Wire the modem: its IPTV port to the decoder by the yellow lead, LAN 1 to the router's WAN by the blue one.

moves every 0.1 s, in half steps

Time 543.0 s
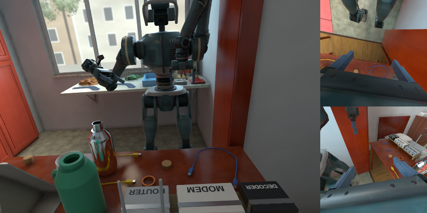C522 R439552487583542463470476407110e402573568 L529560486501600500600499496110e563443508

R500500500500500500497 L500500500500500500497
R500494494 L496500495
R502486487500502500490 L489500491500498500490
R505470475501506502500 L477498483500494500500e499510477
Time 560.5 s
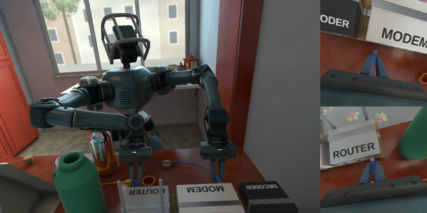C522 R472614360498585447400500503014e401550383 L543614367499597474400500503014e548542453

R499500487
R500500484 L502500499
R500500484
R500500482
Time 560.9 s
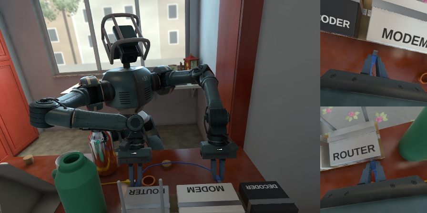C522 R472614359498585448400500503014e400551384 L544614367499597474400500502014e548542453

R500500479
R500500476
R499500472
R501500470
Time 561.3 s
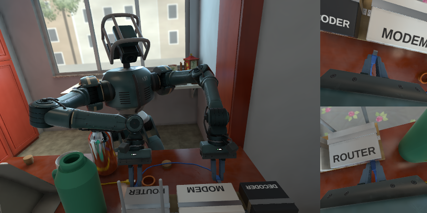C522 R472614357498586449400500503014e400551384 L544614367499597474400500503014e548542453

R501500470
R500502497500500500500
R500502497497500500500
hold
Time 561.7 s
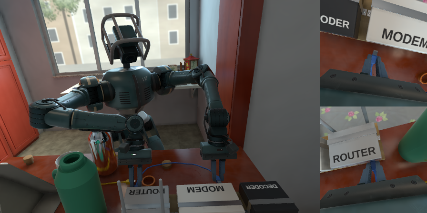C522 R472614357498585448400499503014e400551383 L544614367499597474400500503014e548542453

hold
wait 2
R500500500496500498500
R500500506
hold
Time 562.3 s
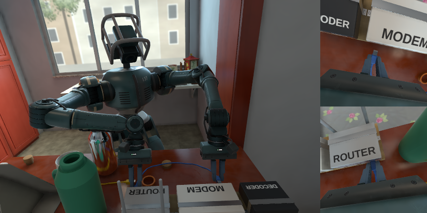C522 R472614357498584446400500503014e400551383 L544614367499597474400500503014e548542453

hold
R500500506503500500513
R500500503
hold
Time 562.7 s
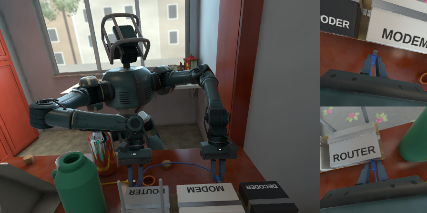C522 R472614358498585447400500503025e400551383 L544614367499597474400500503014e548542453

hold
hold
R500498500
R500494503
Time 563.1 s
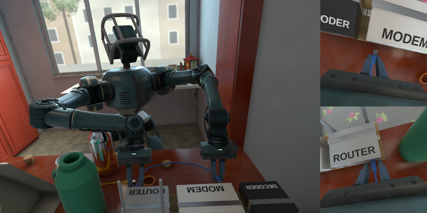C522 R472614358498585447400500503027e400551383 L544614367499597474400500502014e548542453

R499486508500500500505
R500472516
R500458521500500500507
R500452524
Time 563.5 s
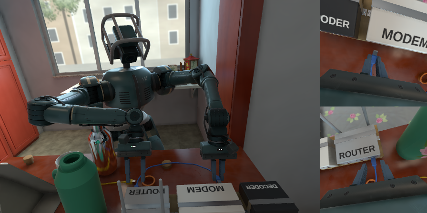C522 R472607361499585447400500503038e400548384 L544614367499597474400500503014e548542453

R500454524498500501505
R500464521
R500476516
R499488508
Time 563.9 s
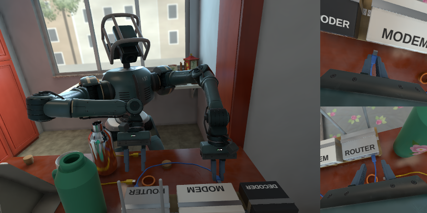C522 R472601365498585447400500503043e400545384 L544614367499597474400500503014e548542453

hold
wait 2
R501500502 L503500503
R504500507 L505500509 B502498499
R507500515 L509500516 B505495498
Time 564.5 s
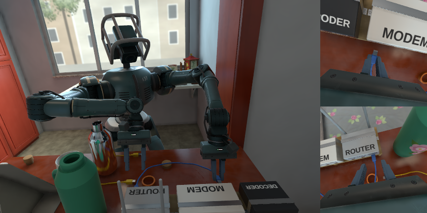C522 R472600366498585447400500503043e400545384 L544614367499597474400500503014e549541453

R510502521e514492501 L511500522500498500500 B507493497
R514502525500498500500 L512500526 B509492496
R515498529 L513500534500498500500 B510491495
R514500528500498500500 L515498532 B510490495
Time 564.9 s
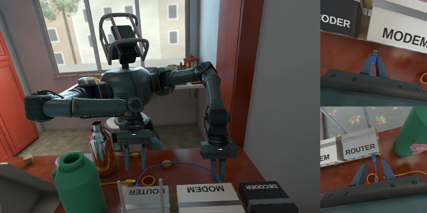C522 R472600366498584447400500503043e401543380 L544614367499597474400500503014e552538452

R512502526 L513500531 B510491496
R513500524502498499500 L512500526501498502500 B509492496
R511500519 L511500522 B507494497
R505500512 L506500513 B504496498
